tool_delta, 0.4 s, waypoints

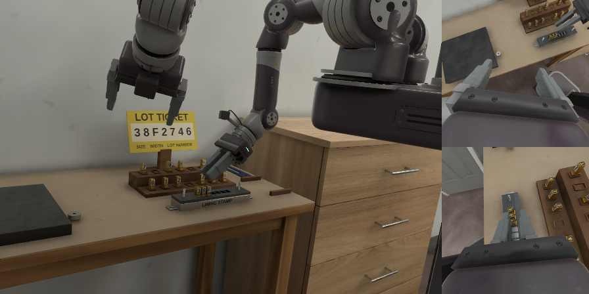R -4 285 1009, -62 66 -42, -57 0 82, 22. L -130 91 696, -23 73 64, 97 19 14, 94. Base. Camera 1147, 2 21 98, 100 -10 0

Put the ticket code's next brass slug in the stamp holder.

R504605520500501500500 L500500501500500500500 B500500500
